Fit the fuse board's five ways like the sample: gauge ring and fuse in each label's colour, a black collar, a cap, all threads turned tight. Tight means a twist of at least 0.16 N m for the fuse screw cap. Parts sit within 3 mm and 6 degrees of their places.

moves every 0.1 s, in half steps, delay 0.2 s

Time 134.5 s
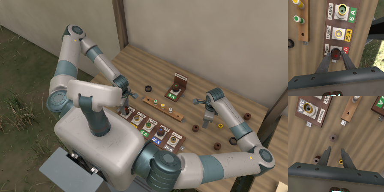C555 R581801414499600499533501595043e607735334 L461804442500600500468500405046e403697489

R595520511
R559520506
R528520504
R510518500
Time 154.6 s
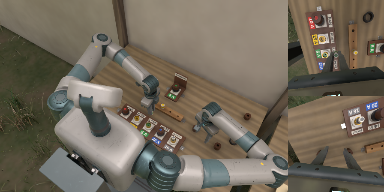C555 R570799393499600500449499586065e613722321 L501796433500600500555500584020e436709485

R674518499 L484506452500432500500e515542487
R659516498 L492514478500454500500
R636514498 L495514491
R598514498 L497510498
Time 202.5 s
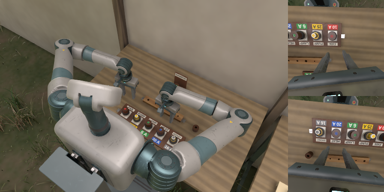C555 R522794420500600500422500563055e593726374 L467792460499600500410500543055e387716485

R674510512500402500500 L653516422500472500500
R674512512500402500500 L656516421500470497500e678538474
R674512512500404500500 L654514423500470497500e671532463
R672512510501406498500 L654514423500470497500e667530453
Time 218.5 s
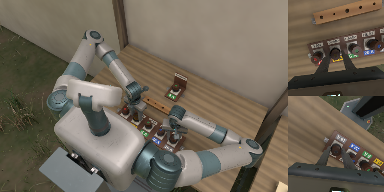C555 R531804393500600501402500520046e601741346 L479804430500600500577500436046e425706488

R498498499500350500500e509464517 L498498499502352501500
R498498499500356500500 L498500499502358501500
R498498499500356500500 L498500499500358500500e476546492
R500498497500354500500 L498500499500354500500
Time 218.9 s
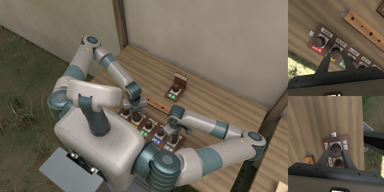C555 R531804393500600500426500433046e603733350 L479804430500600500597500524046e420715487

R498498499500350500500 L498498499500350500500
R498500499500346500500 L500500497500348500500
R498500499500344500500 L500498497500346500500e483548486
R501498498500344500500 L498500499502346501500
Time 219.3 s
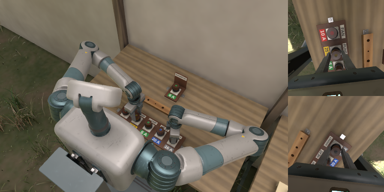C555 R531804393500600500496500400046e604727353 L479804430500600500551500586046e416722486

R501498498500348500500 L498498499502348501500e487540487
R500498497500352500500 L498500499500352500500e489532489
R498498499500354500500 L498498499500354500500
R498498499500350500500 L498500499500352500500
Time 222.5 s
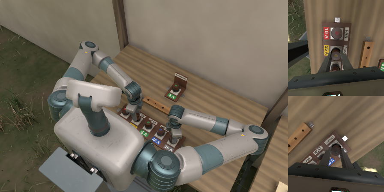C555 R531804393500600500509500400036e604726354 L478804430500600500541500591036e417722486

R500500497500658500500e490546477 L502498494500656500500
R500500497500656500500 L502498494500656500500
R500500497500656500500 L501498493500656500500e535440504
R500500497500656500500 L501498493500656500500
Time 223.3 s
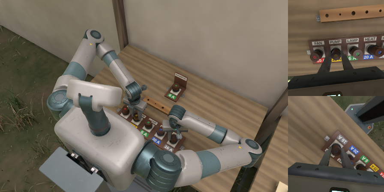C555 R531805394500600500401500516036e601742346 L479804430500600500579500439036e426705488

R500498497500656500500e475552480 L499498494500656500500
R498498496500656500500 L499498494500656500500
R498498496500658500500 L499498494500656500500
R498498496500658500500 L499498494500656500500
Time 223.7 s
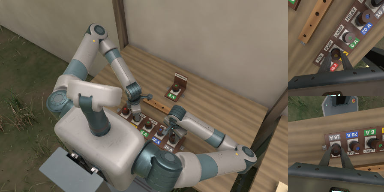C555 R531805393500600500447500585036e597751342 L479804430500600500507500400036e432696487

R498498496500642500500e467550484 L498498496500642500500
R498498496500614500500 L498498496500614500500e554438476
R498498499500578500500 L498498496500578500500e553442475
R498498499500546500500 L498498496500546500500
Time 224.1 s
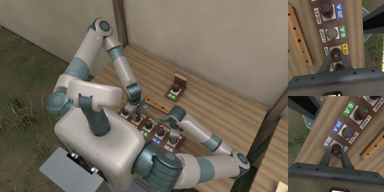C555 R531805393500600500517500599036e592760339 L479805430500600500439500421036e440686485

hold
R498498499500510500500
hold
L498498499
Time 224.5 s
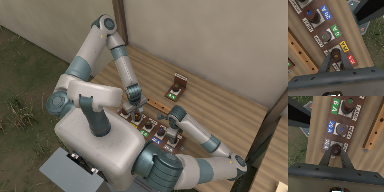C555 R531805393500600500548500588036e589763338 L479805430500600500416500445036e446679482

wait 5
R496498499500502500513 L498498499500502500513
hold
hold
R498498499
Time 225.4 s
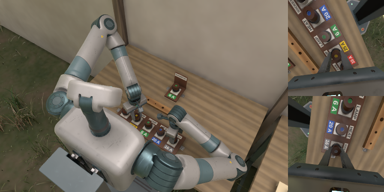C555 R531805393500600500549500587036e589763338 L479805430500600500416500446036e446679482

R498486499500492500500 L497486498500488500500
R501464498500476500500e526458523 L498466499500464500500
R514440495500458500540e556410529 L489442511500442500540
R540424488500448500540e580376512 L474424533500428500540
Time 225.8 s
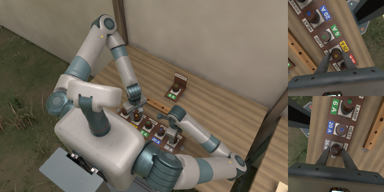C555 R531805393500600500549500587049e589763339 L479804430500600500416500446049e446679482

R567412479500444500540e594354484 L454412555500422500540e355462526
R586402471500442500540e591348455 L442404571500420500539e307486529
R590402469499444502539e578364439 L438406573500420500500e294512527
R581414472497446500500 L443416567500422500500e322510510
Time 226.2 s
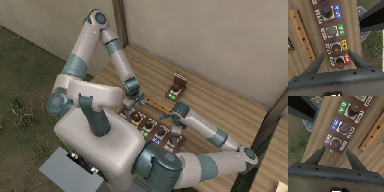C555 R534796393500600500530499595089e599748341 L477796433500600500435500424103e435672484

R563432478497450500500 L454434553500430500500
R545452485500456500500 L468452538500440500500
R533468490500468500500 L480468525502456501500
R521480493 L488480516502472501500
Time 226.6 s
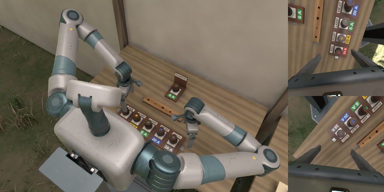C555 R549781388500600500496500600128e610729332 L467781445500600500478500402128e405673487

R512488494 L493488509
hold
hold
hold
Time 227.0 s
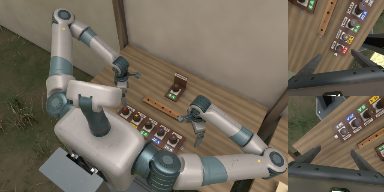C555 R553777387500600500482500598128e612725328 L465776448500600500498500400128e398672486

hold
R498498499
hold
hold
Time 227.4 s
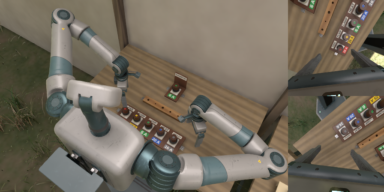C555 R553776387500600500482500598128e612724328 L464776449500600500498500400128e398671486

hold
hold
hold
hold
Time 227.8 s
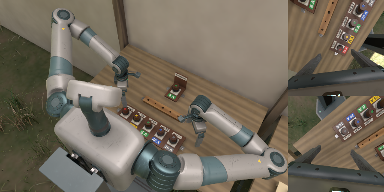C555 R553776387500600500482500598128e612724328 L464776449500600500498500400128e398671486

done
